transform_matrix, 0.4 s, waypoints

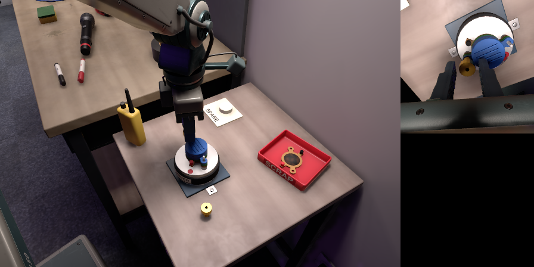R 520 -71 101, 0 1 -100, -54 -84 -1, 30. Base. Camera 281 -396 511, 44 53 -73, 75 -66 -2
matrix: 0.843 -0.537 0.002 0.520 -0.537 -0.843 0.005 -0.071 -0.001 -0.005 -1.000 0.101; gripper: 0.030
base: 0.000 0.000 0.000

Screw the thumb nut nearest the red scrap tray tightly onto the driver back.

matrix: 0.649 -0.760 0.003 0.520 -0.760 -0.649 0.004 -0.071 -0.001 -0.005 -1.000 0.101; gripper: 0.000
